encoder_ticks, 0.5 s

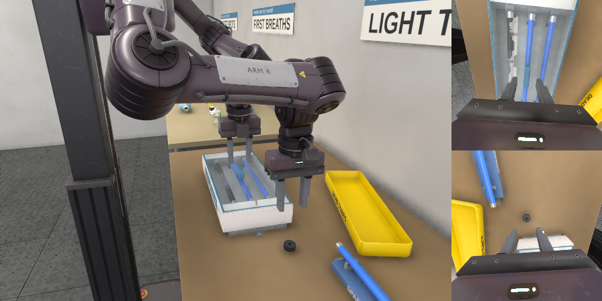R joints -4 45 -15 101 -80 -48 12, 340 -300 122, 0 0 -100, -100 1 0, 40. L joints 44 10 -88 89 -81 -45 74, 291 -34 122, 0 0 -100, 100 -1 0, 40. Torso joints 945. Base. Camera 98 -844 483, 17 91 -38, 98 -20 -3
2006,2557,1874,3198,1135,1503,2185,40,2552,2160,1044,3057,1131,1538,2889,40,945,0,0,2048

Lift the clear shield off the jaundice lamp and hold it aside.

2007,2557,1875,3200,1132,1503,2188,40,2575,2156,990,3033,1196,1565,2868,40,944,0,0,2048
